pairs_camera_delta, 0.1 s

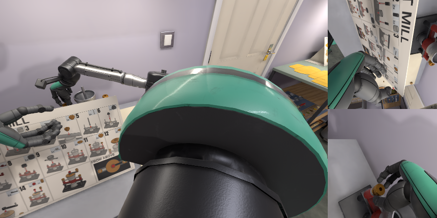R -438 -22 656, -7 78 62, -89 -33 31, 28, tips 16 24 125, 24 69 126, 1 65 125, -10 42 62, -22 41 56. L -312 22 404, 53 -36 77, 8 -88 -47, 30, tips 15 -24 124, 21 -69 126, 4 -69 125, -12 -70 122, -28 -72 109. Base. Head -73 38. Camera 565, 4 -78 -62

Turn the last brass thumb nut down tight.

R: position x=+0 y=+0 z=+0 grip=-4 thumb thumb_x=-11 thumb_y=+4 thumb_z=+0 index index_x=+9 index_y=-7 index_z=+0 middle middle_x=+10 middle_y=+4 middle_z=+0 ring ring_x=+0 ring_y=+0 ring_z=+0 little little_x=+0 little_y=+0 little_z=+0 | L: position x=+0 y=+0 z=+0 grip=+1 thumb thumb_x=+0 thumb_y=+0 thumb_z=+0 index index_x=+0 index_y=+1 index_z=+0 middle middle_x=+0 middle_y=+0 middle_z=+0 little little_x=+0 little_y=+0 little_z=+0 | base forward=+0 left=+0 turn_left=+0.0
